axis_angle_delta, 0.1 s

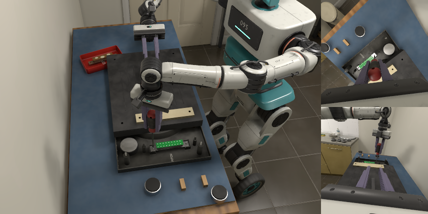R 506 -87 217, 31 88 -37, 94 -34 0, 32. L 626 177 167, 0 0 -100, 68 -73 0, 32. Base. Camera 901 807 1020, -30 -61 -74, -90 43 1

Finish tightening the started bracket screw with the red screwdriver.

right position: -1.0 3.7 0.5; rotation: 0.93 -0.30 0.23 12.2
left position: 0.0 0.1 0.1; rotation: 0.00 0.00 1.00 29.0; gripper: 1.8
base: 0.0 0.0 0.0
